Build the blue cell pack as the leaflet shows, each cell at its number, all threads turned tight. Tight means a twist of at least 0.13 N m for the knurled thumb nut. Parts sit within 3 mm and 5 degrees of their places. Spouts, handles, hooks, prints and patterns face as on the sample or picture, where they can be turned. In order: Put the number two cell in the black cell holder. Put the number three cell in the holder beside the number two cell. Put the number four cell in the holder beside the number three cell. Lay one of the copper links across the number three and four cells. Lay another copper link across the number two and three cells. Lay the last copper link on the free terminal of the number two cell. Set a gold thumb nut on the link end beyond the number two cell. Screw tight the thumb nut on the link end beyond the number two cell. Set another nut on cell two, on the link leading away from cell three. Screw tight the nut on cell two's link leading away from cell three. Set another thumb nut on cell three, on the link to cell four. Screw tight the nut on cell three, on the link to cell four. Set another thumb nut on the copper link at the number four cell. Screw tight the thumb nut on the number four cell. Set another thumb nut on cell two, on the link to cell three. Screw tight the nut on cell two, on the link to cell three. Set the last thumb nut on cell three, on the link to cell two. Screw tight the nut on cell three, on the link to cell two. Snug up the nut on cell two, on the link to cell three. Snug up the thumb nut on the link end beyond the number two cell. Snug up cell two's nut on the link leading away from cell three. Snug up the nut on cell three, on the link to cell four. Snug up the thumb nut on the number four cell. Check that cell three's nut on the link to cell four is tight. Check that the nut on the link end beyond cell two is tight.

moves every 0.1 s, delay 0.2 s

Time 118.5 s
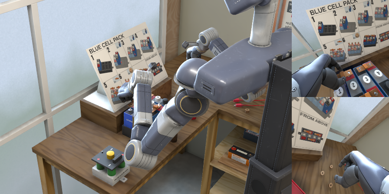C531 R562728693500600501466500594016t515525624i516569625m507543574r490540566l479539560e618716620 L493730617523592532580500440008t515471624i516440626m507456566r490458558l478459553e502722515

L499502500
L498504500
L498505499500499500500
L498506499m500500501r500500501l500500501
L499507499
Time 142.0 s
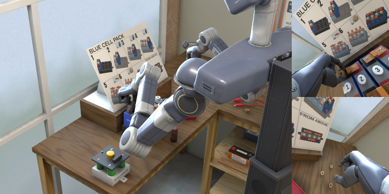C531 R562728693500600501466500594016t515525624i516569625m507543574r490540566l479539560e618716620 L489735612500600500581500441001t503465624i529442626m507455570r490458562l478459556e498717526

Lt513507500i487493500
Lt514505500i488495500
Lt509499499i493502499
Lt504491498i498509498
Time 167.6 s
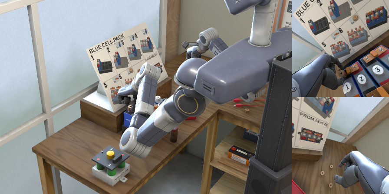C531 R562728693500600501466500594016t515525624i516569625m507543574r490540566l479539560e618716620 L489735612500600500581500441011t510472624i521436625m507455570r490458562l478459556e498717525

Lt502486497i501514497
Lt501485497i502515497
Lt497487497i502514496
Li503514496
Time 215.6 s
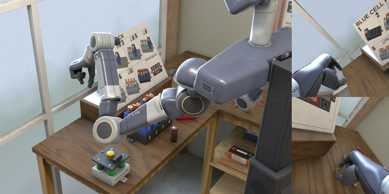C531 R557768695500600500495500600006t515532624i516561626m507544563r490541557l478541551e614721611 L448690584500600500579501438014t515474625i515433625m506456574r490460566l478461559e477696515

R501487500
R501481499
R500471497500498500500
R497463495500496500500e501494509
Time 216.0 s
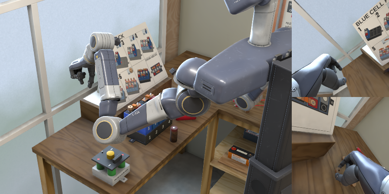C531 R557765695500600500495500600007t515532624i516561626m507545563r490543556l478541551e614721611 L448690584500600500579501438014t515474625i515433625m506456574r490460566l478461559e477696515

R492457489500493500500
R486454482499490500500
R479458474499488500500
R474464468500488500500
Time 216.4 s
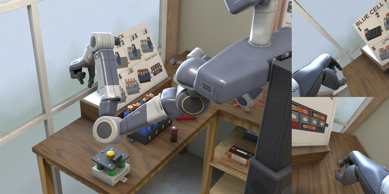C531 R556750692500600500489500599007t515532624i516561626m507545563r490543556l478541551e615720614 L448690584500600500579501438014t515474625i515433625m506456574r490460566l478461559e477696515

R470473463500487500500
R468479461500487500500
R467484459500487500500
R466487459500487500500
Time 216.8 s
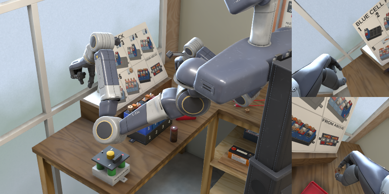C531 R544735679500600500471500596007t515532624i516561626m507545563r490543556l478541551e611718614 L448690584500600500579501438014t515474625i515433625m506456574r490460566l478461559e477696515

R466488458499488500500e486495501
R466488458499488500500e484493502
R466488459500487500500e482493500
R466488459500487501500e481492499
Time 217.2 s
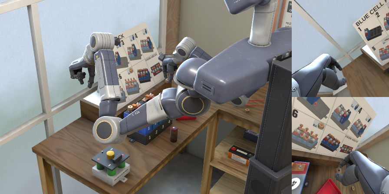C531 R529729661500600500454500589007t515532624i516561626m507545563r490543556l478541551e605717614 L448690584500600500579501438014t515474625i515433625m506456574r490460566l478461559e477696515

R467489458500487501500
R467490458500488500500
R466494459499488500500
R467497460499488501500
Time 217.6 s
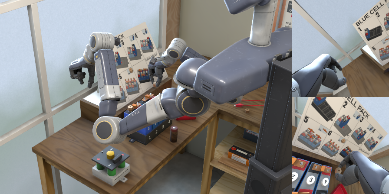C531 R514724643500600500437500578007t515532624i516561626m507545563r490543556l478541551e597714613 L447690584500600500579501438014t515474625i515433625m506456574r490460566l478461559e477696515

R472506465500489501500
R479513473500490500500
R489516485500493500500
R497514495500496501500
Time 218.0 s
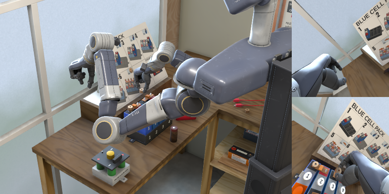C531 R500723626500600500425500566007t515532624i516561626m507545563r490543556l478541551e588711610 L447690584500600500579501438014t515474625i515433625m506456574r490460566l478461559e477696515

R501509499500498501500
R502502500
hold
hold
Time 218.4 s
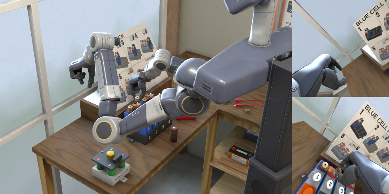C531 R496729622500600500420500560007t515532624i516561626m507545563r490543556l478541551e589712608 L448690584500600500579501438014t515474625i515433625m506456574r490460566l478461559e477696515

hold
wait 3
R502501500
R502503500
R502505500
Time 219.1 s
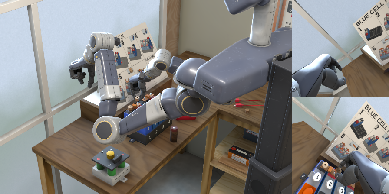C531 R496729622500600500420500560007t515532624i516561626m507545563r490543556l478541551e589712608 L447690584500600500579501438014t515474625i515433625m506456574r490460566l478461559e477696515

R502506500
R502507500
R501507500
R501505499
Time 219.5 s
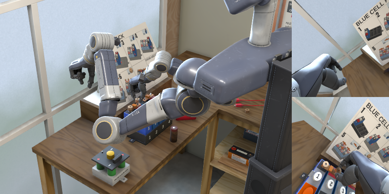C531 R497731622500600500420500560007t515532624i516561626m507545563r490543556l478541551e590713608 L447690584500600500579501438014t515474625i515433625m506456574r490460566l478461559e477696515

R501504499
hold
hold
hold
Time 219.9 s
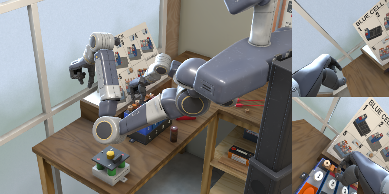C531 R496734622500600500420500560007t515532624i516561626m507545563r490543556l478541551e590714607 L447690584500600500579501438014t515474625i515433625m506456574r490460566l478461559e477696515

Rm500500501
Rt500500499i500500499m500500502r500500501l500500501
Rt500495500i500505500m500500503r500499502l500499502
Rt496496500i503504500r500499503
Rt491499500i508501500m500500502l501499502
R502499500t487504500i512496500m500500502r500500502l501500502
Rt488507500i511494500r500500502
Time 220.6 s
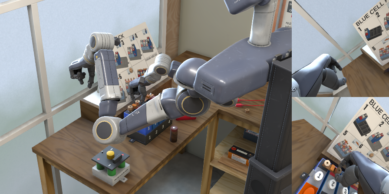C531 R497734622500600500420500560012t515528624i516565625m507544566r490542558l478541552e590714607 L447690584500600500579501438014t515474625i515433625m506456574r490460566l478461559e477696515

Rt495508500i506493500m500500502
Rt503510499i498490498l500500501
Rt510512499i494487497r500500501
Rt511508500i493488497m500500501
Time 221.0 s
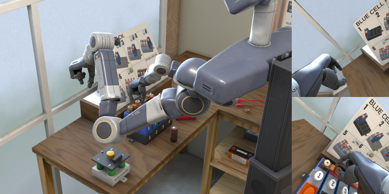C531 R497734622500600500420500560004t501533624i530561626m507544568r490542560l479541554e591714607 L447690584500600500579501438014t515474625i515433625m506456574r490460566l478461559e477696515

Rt510506499i495491497
Rt510506499
Rt510507498i495491496l501500501
Rt511508497
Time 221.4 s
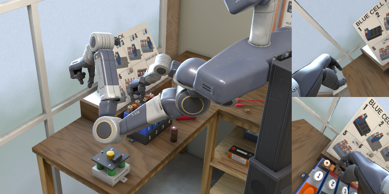C531 R497734623500600500420500560000t505537624i526558626m507544569r490542561l478541555e590714607 L447690584500600500579501438014t515474625i515433625m506456574r490460566l478461559e477696515

Rt511509496i494490495r500500501
Rt511510496i495489495m500500501
Rt511511496i496488495
Ri498487496
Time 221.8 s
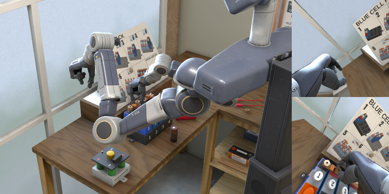C531 R497734623500600500420500560003t508534624i522560626m507544569r490542561l479540556e591714607 L447690584500600500579501438014t515474625i515433625m506456574r490460566l478461559e477696515

Rt505499500i498500500
Rt503497500i498502500
Rt502495500i499504500
Rt499496500i501503500
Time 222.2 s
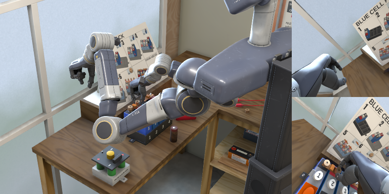C531 R497734623500600500420500560007t515532624i516562626m507544570r490542562l479540556e591714607 L448690584500600500579501438014t515474625i515433625m506456574r490460566l478461559e477696515

Rt493498500i506501500
Rt487503500i511498500
Rt486507500i513494500
Rt491508499i509493499
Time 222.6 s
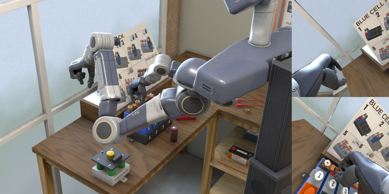C531 R497734622500600500420500560013t515527624i517565626m507544570r490542562l479540556e590714607 L447690584500600500579501438014t515474625i515433625m506456574r490460566l478461559e477696515

Rt500509499i502491498
Rt507511499i495488497
Rt510512498i493486496
Rt510507499i494490497
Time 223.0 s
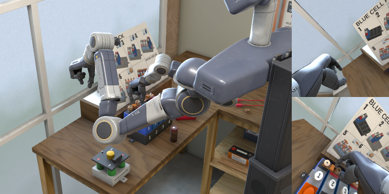C531 R497734623500600500420500560003t502535624i530560626m507544570r490542562l479540556e591714607 L447690584500600500579501438014t515474625i515433625m506456574r490460566l478461559e477696515

Rt510507499i495491497
Ri495491496
Rt511508498i495491496
Rt512508497i494490496
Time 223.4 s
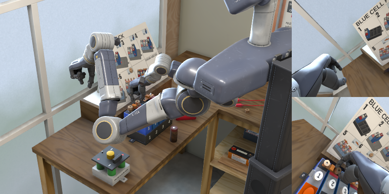C531 R497734623500600500420500560000t505537624i526557626m507544570r490542562l479540556e591714607 L447690584500600500579501438014t515474625i515433625m506456574r490460566l478461559e477696515

Ri494490496
Rt512510496i495489496
Ri497488496
Rt509513496
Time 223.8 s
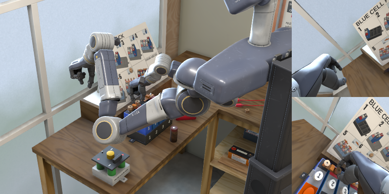C531 R497734623500600500420500560004t509533624i521560626m507544570r490542562l479540556e591714607 L447690584500600500579501438014t515474625i515433625m506456574r490460566l478461559e477696515

Rt504499500i498501500
Rt503496500i499504500
Rt501496500
Rt496497499i504503499
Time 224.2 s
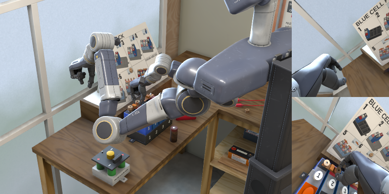C531 R497734623500600500420500560007t515531624i516562626m507544570r490542562l479540556e591714607 L448690584500600500579501438014t515474625i515433625m506456574r490460566l478461559e477696515

Rt490501500i510499500
Rt486505500i513496500
Rt487507500i511494500
Rt495508500i504492499
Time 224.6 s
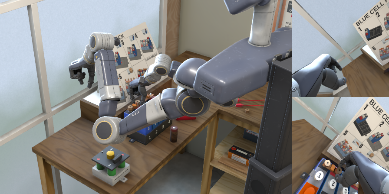C531 R497734622500600500420500560013t512528624i519565626m507544570r490542562l479540556e590714607 L447690584500600500579501438014t515474625i515433625m506456574r490460566l478461559e477696515

Rt504511499i497489498
Rt510513498i493486496
Rt511508499i494489497
hold
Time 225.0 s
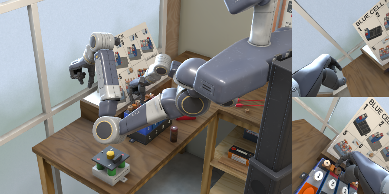C531 R497734623500600500420500560000t502536624i529559626m507544570r490542562l479540556e590714607 L447690584500600500579501438014t515474625i515433625m506456574r490460566l478461559e477696515

Rt511506499i495491497
Rt511506498i495490496
Rt511507497i494489495
Rt512508497i495489495
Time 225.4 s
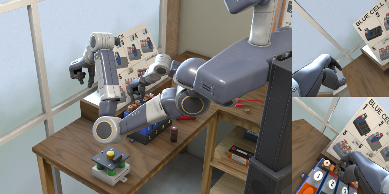C531 R497734623500600500420500560000t505538624i526558626m507544570r490542562l479540556e591714607 L447690584500600500579501438014t515474625i515433625m506456574r490460566l478461559e477696515

Rt511510496i495488495
Rt510511496i496488495
Rt509513496i498487496
Rt504499500i498500500
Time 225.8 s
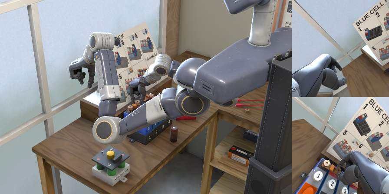C531 R497734623500600500420500560005t511533624i520561626m507544570r490542562l479540556e591714607 L447690584500600500579501438014t515474625i515433625m506456574r490460566l478461559e477696515

Rt502496500i499503500
Rt501495500i499504500
Rt498496500i502503500
Rt492499500i507501500
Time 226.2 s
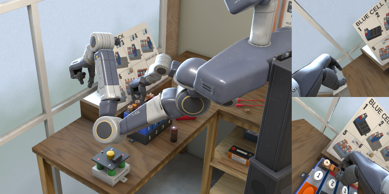C531 R497734623500600500420500560008t516531624i515563626m507544570r490542562l479540556e591714607 L448690584500600500579501438014t515474625i515433625m506456574r490460566l478461559e477696515

Rt487503500i512497500
Rt486507500i513494500
Rt493508499i508493499
Rt501510499i500490498
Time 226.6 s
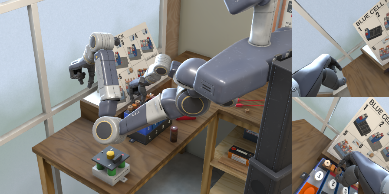C531 R497734622500600500420500560012t509528624i522565626m507544570r490542562l479540556e590714607 L447690584500600500579501438014t515474625i515433625m506456574r490460566l478461559e477696515

Rt508512498i494487496
Rt510512498i493485496
Rt510507499i495491497
Ri495491497
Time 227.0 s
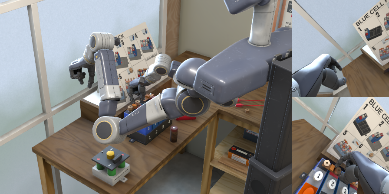C531 R497734623500600500420500560000t504537624i528557625m507544570r490542562l479540556e590714607 L447690584500600500579501438014t515474625i515433625m506456574r490460566l478461559e477696515

Rt511507498
Ri494491496
Rt511509497
Rt512510496i495489495
